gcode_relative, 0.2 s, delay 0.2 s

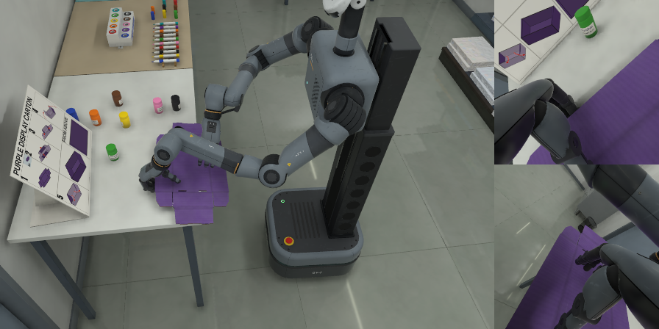R 495 57 843, 20 -1 -98, 7 100 0, 96, tips 17 -13 122, 29 106 123, 6 107 124, -18 107 121. L 686 175 811, -20 0 -98, -98 4 20, 57, tips 15 28 114, 23 -44 117, 6 -46 116, -13 -44 112. Base. Camera 453 1104 1989, -6 -65 -76, -100 7 2

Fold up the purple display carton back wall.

T1 G91 G1 X21.0 Y1.9 Z-11.6 A0.7 B2.3 C2.0 S96.0
T2 G91 G1 X0.0 Y0.0 Z0.0 A0.0 B0.0 C0.0 S56.1
